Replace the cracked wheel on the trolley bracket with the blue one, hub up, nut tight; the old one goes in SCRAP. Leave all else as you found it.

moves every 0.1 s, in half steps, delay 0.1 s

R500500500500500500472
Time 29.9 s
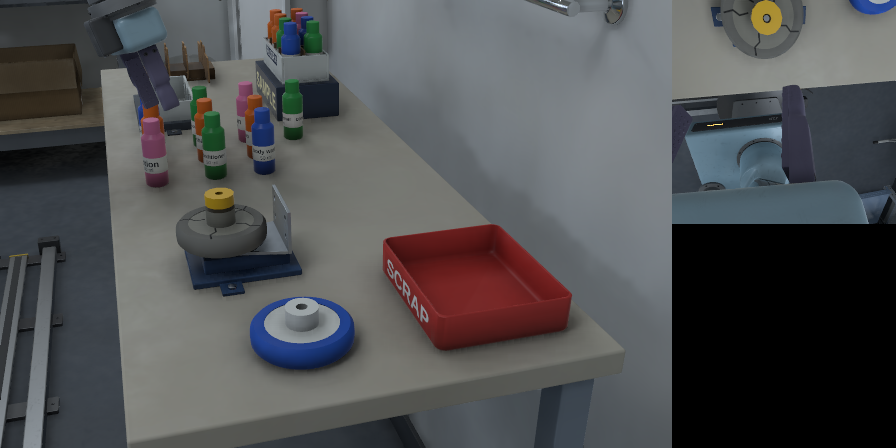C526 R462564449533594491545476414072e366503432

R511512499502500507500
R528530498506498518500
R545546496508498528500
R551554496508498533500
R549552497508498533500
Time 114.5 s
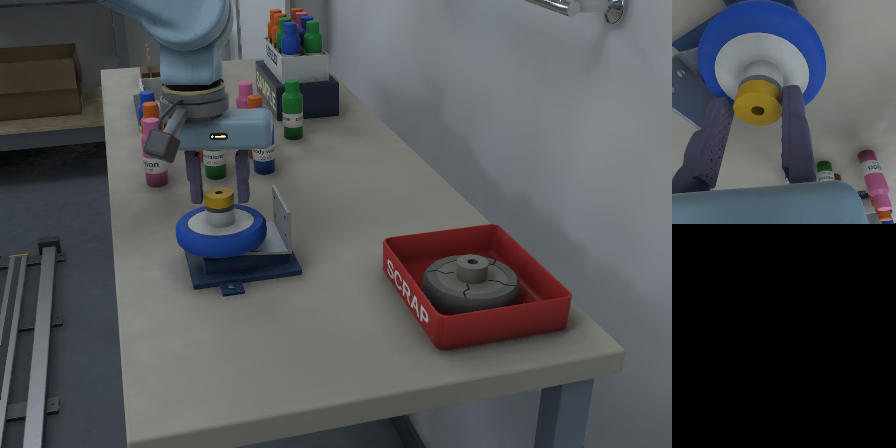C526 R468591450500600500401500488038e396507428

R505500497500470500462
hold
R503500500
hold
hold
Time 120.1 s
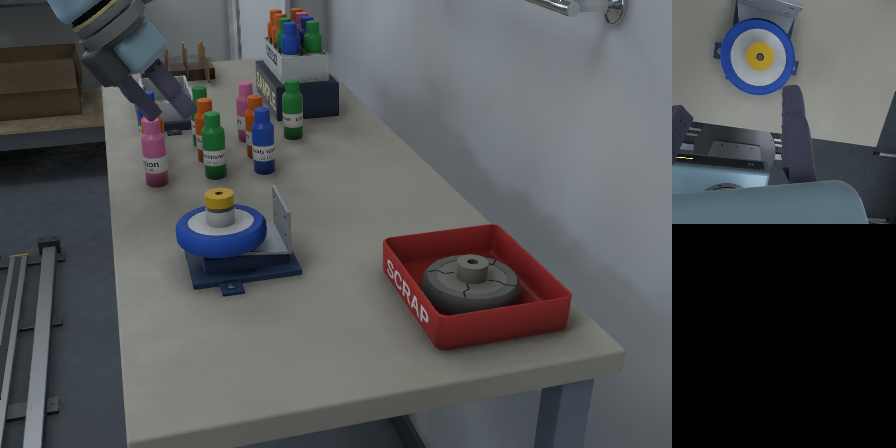C526 R467565445554583512560472425071e361504422

hold
hold
hold
hold
hold
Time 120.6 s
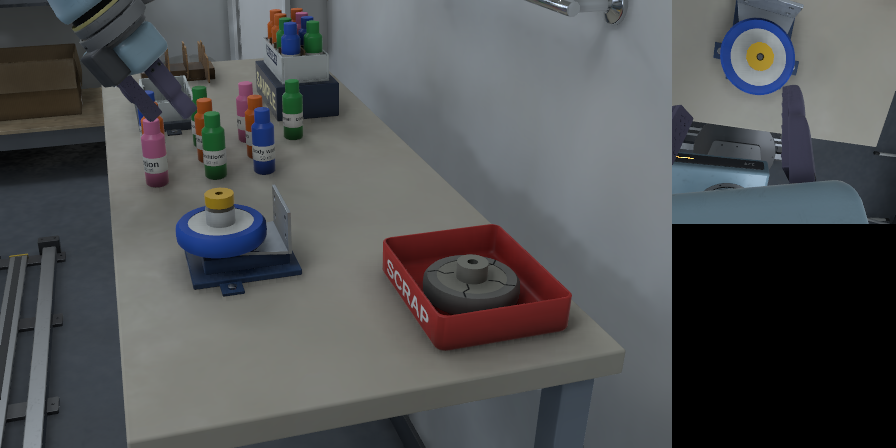C526 R467565445554583512560472426071e361504422

hold
hold
hold
hold
hold
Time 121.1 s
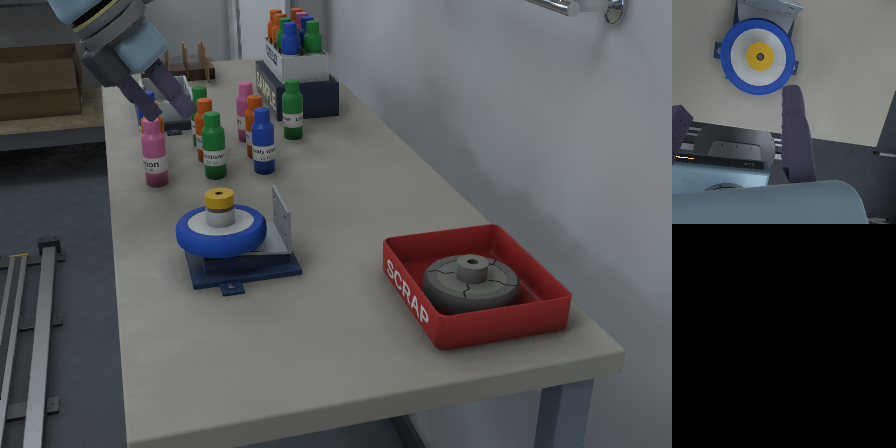C526 R467565445554583512560472426071e361504422

done
